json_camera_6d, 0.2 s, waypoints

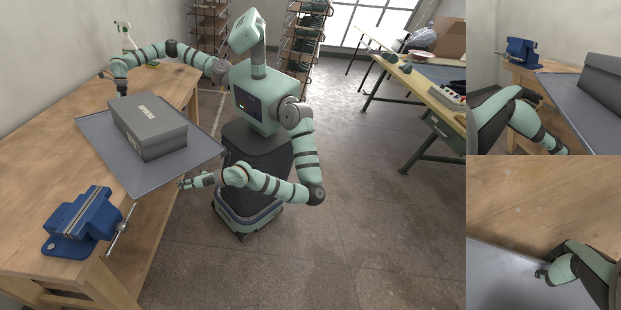R -555 -233 1076, 16 97 -18, -28 22 94, 0, tips 12 37 103, 16 49 104, 1 48 104. L -159 85 812, -62 -4 79, 73 -40 55, 81, tips 13 10 103, 18 -90 104, 3 -90 105. Camera 1490, 7 -74 -67
{"right": {"position": [-0.555, -0.233, 1.076], "rotation": [-0.949, 0.095, -0.302, -0.276, 0.220, 0.936], "gripper": 0.000, "thumb": [0.012, 0.037, 0.103], "index": [0.016, 0.049, 0.104], "middle": [0.001, 0.048, 0.104]}, "left": {"position": [-0.159, 0.085, 0.812], "rotation": [-0.290, -0.916, -0.277, 0.731, -0.399, 0.554], "gripper": 0.081, "thumb": [0.013, 0.010, 0.103], "index": [0.018, -0.090, 0.104], "middle": [0.003, -0.090, 0.105]}}

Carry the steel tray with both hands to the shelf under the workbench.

{"right": {"position": [-0.555, -0.233, 1.076], "rotation": [-0.949, 0.095, -0.301, -0.276, 0.208, 0.938], "gripper": 0.000, "thumb": [0.020, 0.067, 0.084], "index": [0.017, 0.028, 0.094], "middle": [0.004, 0.036, 0.097]}, "left": {"position": [-0.159, 0.083, 0.820], "rotation": [-0.295, -0.917, -0.269, 0.731, -0.397, 0.554], "gripper": 0.081, "thumb": [0.013, 0.010, 0.104], "index": [0.018, -0.090, 0.104], "middle": [0.003, -0.090, 0.105]}}
